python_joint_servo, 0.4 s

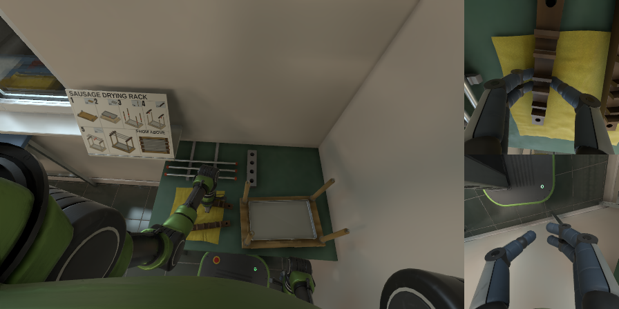R joints 0 -30 78 0 -84 0, 105 -220 750, 7 0 -100, 100 0 7, 16, tips 0 -18 145, 12 16 146, -12 16 146. L joints -7 0 70 4 -104 7, 377 181 820, 9 0 -100, -100 -1 -9, 20, tips 0 20 145, 12 -17 146, -12 -17 146. Torso joints 836. Base. Camera 97 13 1825, 49 10 -86, 20 -98 0
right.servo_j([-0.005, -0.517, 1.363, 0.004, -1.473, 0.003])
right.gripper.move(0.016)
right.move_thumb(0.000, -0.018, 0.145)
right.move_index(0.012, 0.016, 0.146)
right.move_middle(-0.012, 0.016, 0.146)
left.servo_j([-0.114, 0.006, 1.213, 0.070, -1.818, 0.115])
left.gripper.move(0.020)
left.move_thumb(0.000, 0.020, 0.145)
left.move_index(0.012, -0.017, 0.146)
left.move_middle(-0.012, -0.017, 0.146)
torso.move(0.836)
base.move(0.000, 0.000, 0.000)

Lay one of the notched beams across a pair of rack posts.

right.servo_j([-0.003, -0.516, 1.362, 0.003, -1.473, 0.002])
right.move_index(0.012, 0.015, 0.146)
right.move_middle(-0.012, 0.015, 0.146)
left.servo_j([-0.233, -0.152, 1.554, 0.184, -1.872, 0.363])
left.gripper.move(0.005)
left.move_thumb(0.000, -0.007, 0.133)
left.move_index(0.012, 0.002, 0.138)
left.move_middle(-0.012, 0.004, 0.137)
